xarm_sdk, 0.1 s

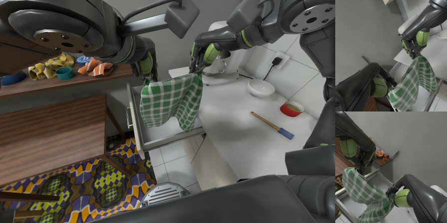R 380 -165 1241, 16 15 -97, 92 32 21, 0, tips 11 53 121, 23 56 127, 4 66 124, -12 53 120, -27 56 109. L 366 -31 1242, 16 -15 -98, -93 31 -20, 0, tips 10 -55 118, 22 -48 125, 5 -69 124, -13 -55 122, -28 -56 109. Base. Head -12 50. Camera 97 -18 1422, 63 -13 -77, -21 -98 0
right.set_servo_cartesian([380.5, -164.9, 1241.2, 168.0, -4.9, 110.4])
right.set_gripper_position(0)
right.move_thumb(10.8, 53.0, 120.5)
right.move_index(23.1, 55.5, 127.1)
right.move_middle(4.5, 66.1, 124.5)
right.move_ring(-12.5, 53.4, 119.9)
right.move_little(-27.3, 55.9, 109.3)
left.set_servo_cartesian([366.2, -31.0, 1242.1, -168.7, -5.2, -109.3])
left.set_gripper_position(0)
left.move_thumb(9.6, -54.8, 118.0)
left.move_index(21.6, -48.5, 125.0)
left.move_middle(4.6, -68.8, 123.5)
left.move_ring(-12.8, -54.9, 121.5)
left.move_little(-27.9, -56.2, 109.2)
base.move(0.0, 0.0, 0.0)
head.move(-11.9, 50.0)

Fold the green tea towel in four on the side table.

right.set_servo_cartesian([382.4, -165.9, 1240.8, 168.1, -4.9, 110.3])
right.move_thumb(18.6, 73.7, 109.2)
right.move_index(19.0, 32.0, 116.9)
right.move_middle(4.7, 61.0, 122.9)
right.move_ring(-12.4, 52.8, 119.6)
right.move_little(-27.2, 55.9, 109.3)
left.set_servo_cartesian([368.4, -30.9, 1241.3, -168.8, -5.2, -109.2])
left.move_thumb(18.8, -69.4, 109.4)
left.move_index(18.4, -29.9, 115.8)
left.move_middle(4.6, -65.5, 122.4)
left.move_ring(-12.8, -54.7, 121.5)
base.move(-44.3, -5.1, 0.0)
